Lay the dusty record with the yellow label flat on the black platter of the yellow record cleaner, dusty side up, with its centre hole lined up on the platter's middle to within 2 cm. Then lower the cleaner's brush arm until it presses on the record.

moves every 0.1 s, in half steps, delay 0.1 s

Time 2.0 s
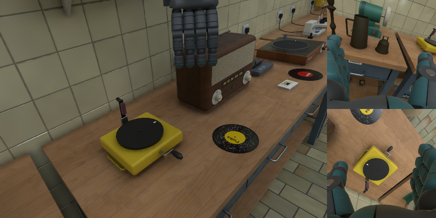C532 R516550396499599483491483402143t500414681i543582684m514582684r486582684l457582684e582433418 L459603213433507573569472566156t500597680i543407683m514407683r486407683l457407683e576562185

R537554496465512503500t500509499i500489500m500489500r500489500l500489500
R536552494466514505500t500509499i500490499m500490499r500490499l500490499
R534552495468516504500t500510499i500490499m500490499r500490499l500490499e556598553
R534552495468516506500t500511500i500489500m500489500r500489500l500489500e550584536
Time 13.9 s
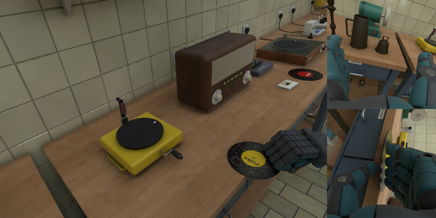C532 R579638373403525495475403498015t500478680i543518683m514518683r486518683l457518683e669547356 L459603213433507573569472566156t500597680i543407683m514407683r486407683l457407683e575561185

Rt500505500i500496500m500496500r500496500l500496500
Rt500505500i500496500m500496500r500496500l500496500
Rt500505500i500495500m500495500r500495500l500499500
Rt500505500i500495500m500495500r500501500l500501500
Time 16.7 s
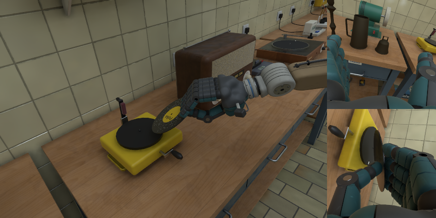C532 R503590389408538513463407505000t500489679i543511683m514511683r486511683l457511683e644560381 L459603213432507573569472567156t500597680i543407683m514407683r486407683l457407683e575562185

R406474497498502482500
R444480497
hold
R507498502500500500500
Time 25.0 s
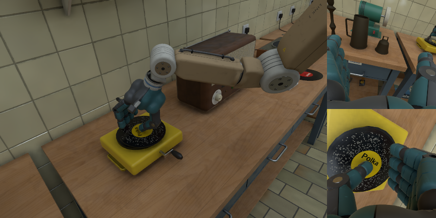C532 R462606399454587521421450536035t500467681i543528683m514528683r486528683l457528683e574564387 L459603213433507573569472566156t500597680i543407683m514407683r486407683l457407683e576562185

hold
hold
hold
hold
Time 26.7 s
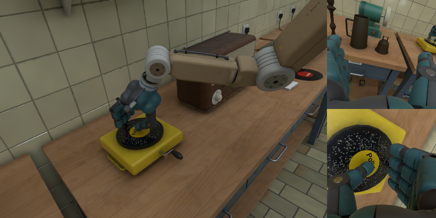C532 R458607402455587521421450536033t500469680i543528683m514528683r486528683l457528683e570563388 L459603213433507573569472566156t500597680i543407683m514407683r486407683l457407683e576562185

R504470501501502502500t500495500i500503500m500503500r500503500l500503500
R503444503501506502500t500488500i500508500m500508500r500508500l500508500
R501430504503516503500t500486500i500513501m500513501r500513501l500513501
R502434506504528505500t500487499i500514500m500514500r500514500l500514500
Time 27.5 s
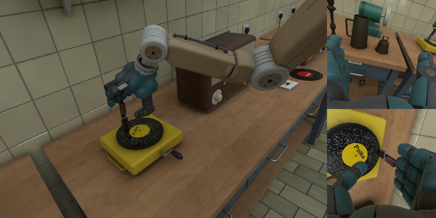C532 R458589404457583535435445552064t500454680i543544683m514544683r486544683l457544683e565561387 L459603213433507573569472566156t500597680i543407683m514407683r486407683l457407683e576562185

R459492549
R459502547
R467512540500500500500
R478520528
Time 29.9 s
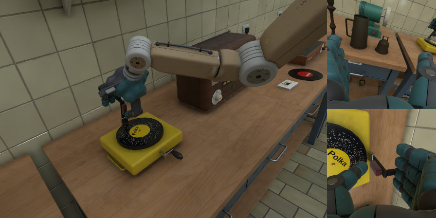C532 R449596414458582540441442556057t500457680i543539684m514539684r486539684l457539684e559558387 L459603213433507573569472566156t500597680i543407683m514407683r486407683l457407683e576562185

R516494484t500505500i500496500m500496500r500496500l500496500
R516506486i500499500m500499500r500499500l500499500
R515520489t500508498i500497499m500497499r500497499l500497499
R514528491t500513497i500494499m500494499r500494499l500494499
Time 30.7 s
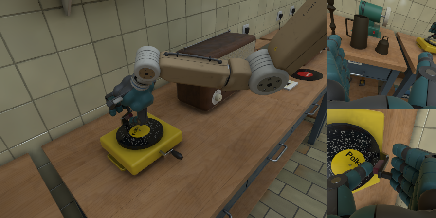C532 R454603409458582540441443556041t500466680i543533683m514533683r486533683l457533683e564563383 L459603213433507573569472566156t500597680i543407683m514407683r486407683l457407683e576562185

R513504489
R515498489
R515498489
R513498489t500499500
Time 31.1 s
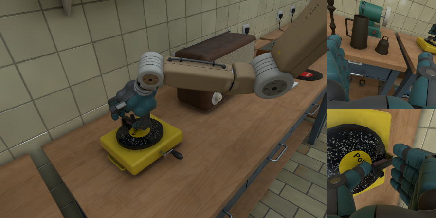C532 R456606407458582540441443556045t500464680i543534683m514534683r486534683l457534683e566564380 L459603213433507573569472566156t500597680i543407683m514407683r486407683l457407683e576562185

R511498490
hold
hold
hold
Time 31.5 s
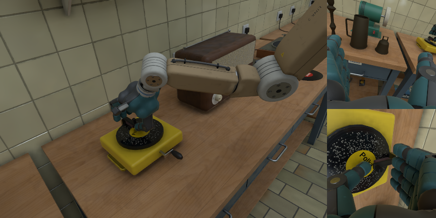C532 R458606404458582540441442556045t500463680i543534683m514534683r486534683l457534683e568566379 L459603213433507573569472566156t500597680i543407683m514407683r486407683l457407683e576562185

hold
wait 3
R508472497t500493500i500506500m500506500r500506500l500506500
R514442491t500485500i500512500m500512500r500512500l500512500
R518422485t500482500i500516500m500516500r500516500l500516500
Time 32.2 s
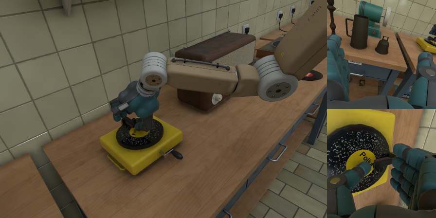C532 R459604404459582540440443556047t500462680i543535683m514535683r486535683l457535683e568566379 L459603213433507573569472566156t500597680i543407683m514407683r486407683l457407683e576562185

R521418480t500481500i500518500m500518500r500518500l500518500
R520414479499500498500t500481500i500518500m500518500r500518500l500518500
R522412478t500481500i500518500m500518500r500518500l500518500
R524414477t500480500i500518500m500518500r500518500l500518500
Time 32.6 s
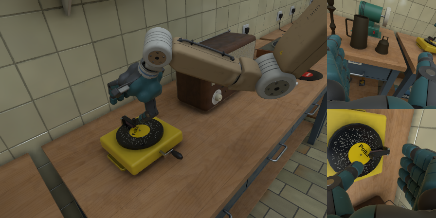C532 R463587400458582539440442556086t500443680i543555684m514555684r486555684l457555684e567565381 L459603213433507573569472566156t500597680i543407683m514407683r486407683l457407683e576562185

R522416478497500499500t500482500i500516500m500516500r500516500l500516500
R515446487i500511500m500511500r500511500l500511500
hold
R501496502499502498500
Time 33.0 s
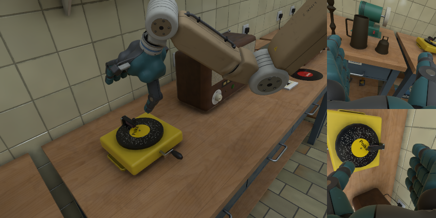C532 R467572395458582539440443556125t500424681i543575684m514575684r486575684l457575684e563562383 L459603213433507574569472566156t500597680i543407683m514407683r486407683l457407683e576562185

hold
hold
R504498501
hold
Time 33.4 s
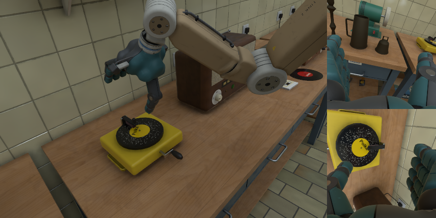C532 R466572395459583539440444557130t500421681i543576684m514576684r486576684l457576684e562562383 L459603213433507573569472566156t500597680i543407683m514407683r486407683l457407683e576562185

hold
hold
hold
hold
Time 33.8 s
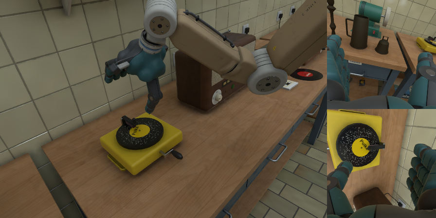C532 R467572395459583539440444557130t500421681i543576684m514576684r486576684l457576684e562562383 L459603213433507573569472566156t500597680i543407683m514407683r486407683l457407683e576562185

hold
hold
hold
hold
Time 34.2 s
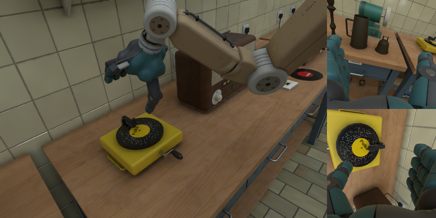C532 R467572395459583539440444557130t500421681i543576684m514576684r486576684l457576684e562562383 L459603213433507573569472566156t500597680i543407683m514407683r486407683l457407683e576562185

done
